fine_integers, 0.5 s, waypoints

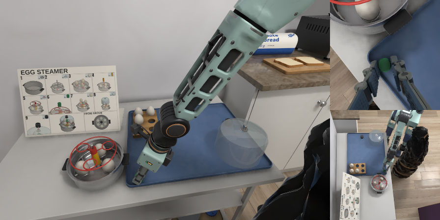R 655 -9 39, 39 -1 -92, -5 -100 -1, 24. Base. Camera 485 306 544, 21 -79 -57, -97 -25 0
65463,-873,3863,30760,-789,6291,2423,0,0,0

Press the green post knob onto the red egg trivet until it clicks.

65998,-1109,9285,30666,-798,6169,1396,-2,-5,0
